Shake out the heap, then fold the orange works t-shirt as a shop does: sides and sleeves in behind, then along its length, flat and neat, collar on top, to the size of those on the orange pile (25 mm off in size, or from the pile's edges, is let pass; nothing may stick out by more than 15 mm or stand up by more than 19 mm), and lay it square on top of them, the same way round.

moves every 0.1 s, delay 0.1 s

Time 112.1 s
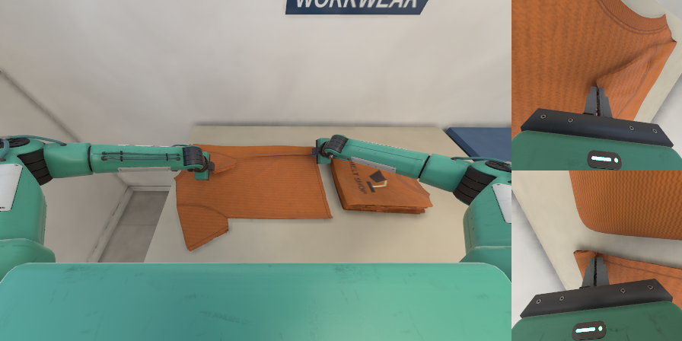C553 R570660398491582557500557418002e630581300 L442659368500591542499458591003e367570307 E500553

hold
hold
R500500496 L500500496498501500500
R500500492501500500500 L499500493496501501500e500504499
R500500487 L499500489493502501500e499508497
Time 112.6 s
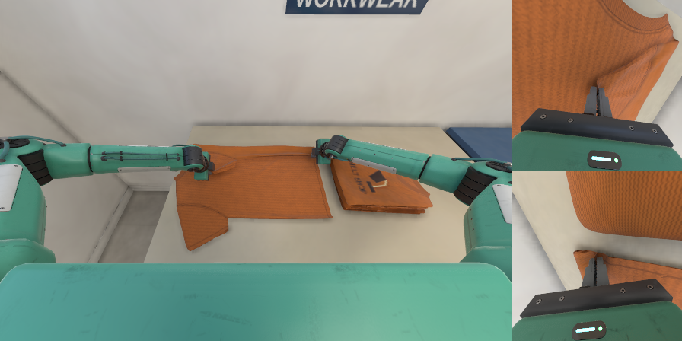C553 R570660397491582557500557418002e631581300 L442660367500592540500460592003e367570307 E500553

R500501485501500500500 L499500487492502501500
R501501487 L499500489493502500500
R500501491 L500499492495501500500
R500501495500500500500
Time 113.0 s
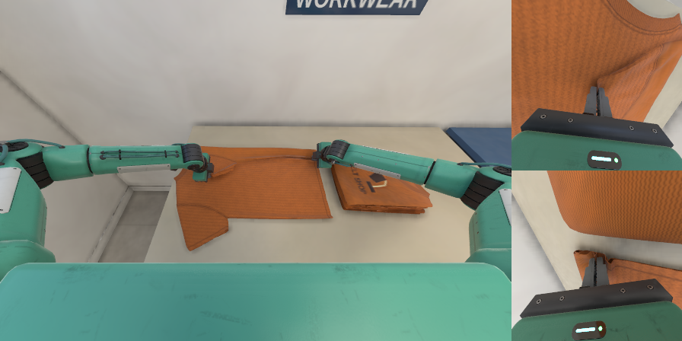C553 R570660392491581558500559419002e633582297 L441660364500595531503469595003e366572306 E500553

R500501497
hold
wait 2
R500501500
R500501501
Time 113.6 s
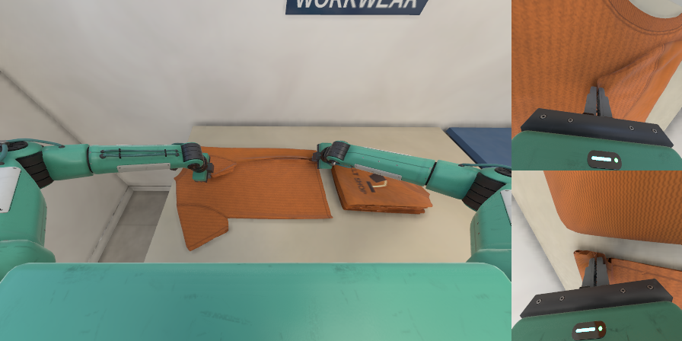C553 R570660392491581559500559419002e634582296 L441660363500596529503471596003e366572306 E500553

R500500503
R500500505
R500500505
R500500503
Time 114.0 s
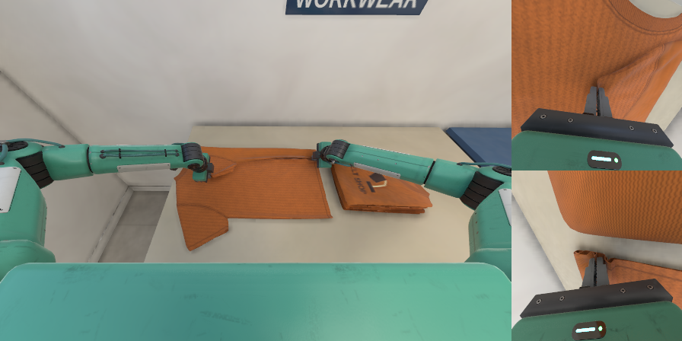C553 R570660393491581558500558419002e633582297 L441660363500596529503471596003e366572306 E500553

hold
hold
hold
R500498500500500500513 L500498499500500500513
R500496500 L500497499
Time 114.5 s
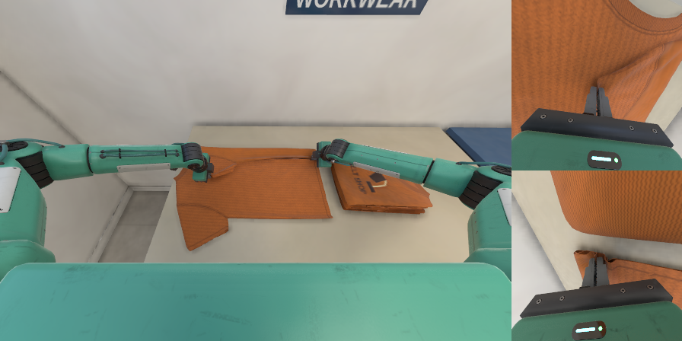C553 R570660394491581558500558419002e633582297 L441660363500596529503471596008e366572306 E500553

hold
hold
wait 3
R500496493500500500504 L499495495500500500504
R500493485500500500508 L499491490500501500507
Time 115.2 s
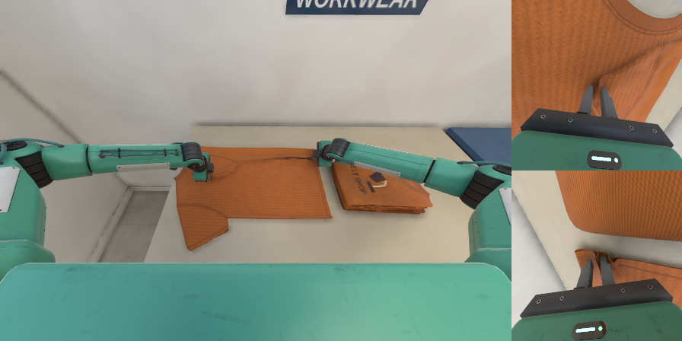C553 R570659394491581558500558419015e633582297 L441659363500596529503471596016e366571306 E500553

R500490478499500499500 L500487485499502501500
R500488476498500499503 L500486483498504501503
R500489478495500499500 L500488485497508501500
R500493481491501499503 L499491487496511501503
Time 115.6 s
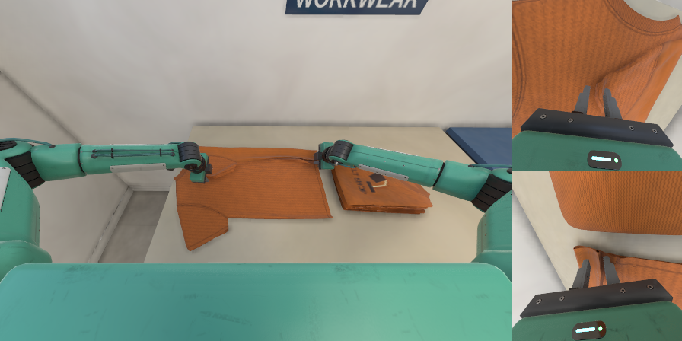C553 R570656386492582557501557418026e636580293 L441655358500596528506472596026e363569304 E500553

R499493481489501499500 L498493487495514502500e497490499
R499492479489500498503e501488503 L497492486495514502503e497489499
R500490475490500498500e502489501 L497490484495514502500
R499488473490500498503e503491499 L497489482494514502503
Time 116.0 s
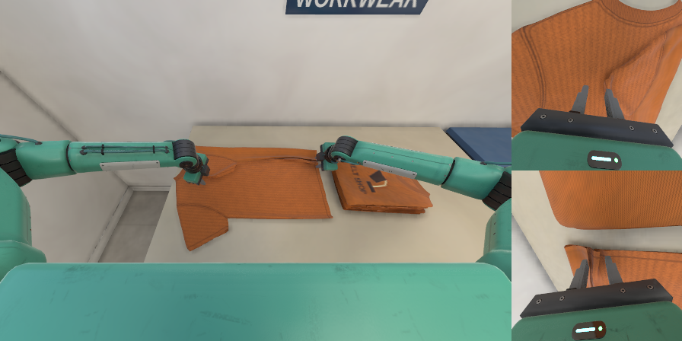C553 R570653378494589545501545411032e638576293 L441652352502598522524479595032e361565302 E500553

R499488470490501499500e504492497 L496489480494514503500
R498487469490501499503e503491498 L496489480495514503503
R499487468490501498500 L495488480495514502500
R499486467490500498503 L495488479495513502503
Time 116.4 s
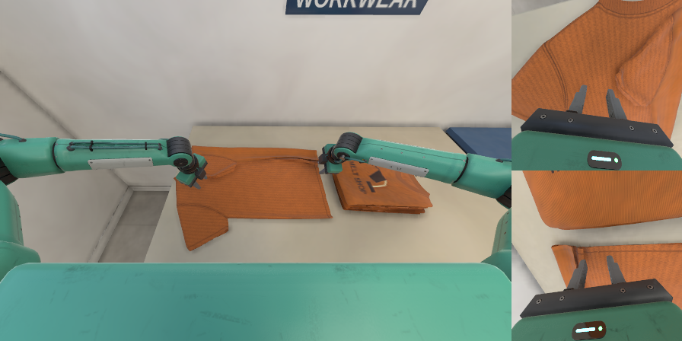C553 R569649367496594533501533405038e640572291 L439647345502599513543487589038e359562301 E500553

R498486467490500499500 L494487478495513502500
R498485467490501499503 L495487478495513502503
R499486467491501498500 L495488479495512502500
R499487468491500498500 L495488480495511502500
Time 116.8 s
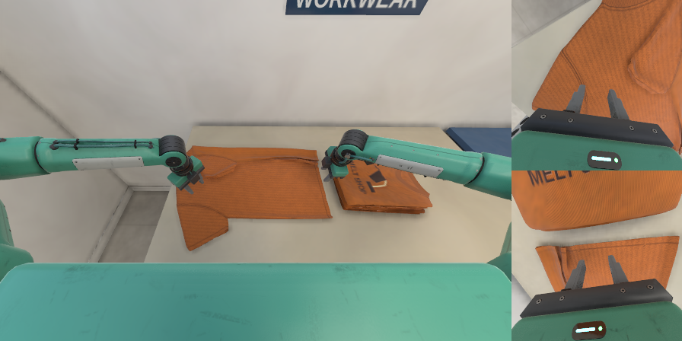C553 R569643353498598519500519402044e642569289 L437642337502600506560494580044e356559297 E500553

R499489474493500499500 L496490484496509501500
R499492481495500499500 L497493488498506501500
R500496490 L498497493499503501500
R500498496499500500500
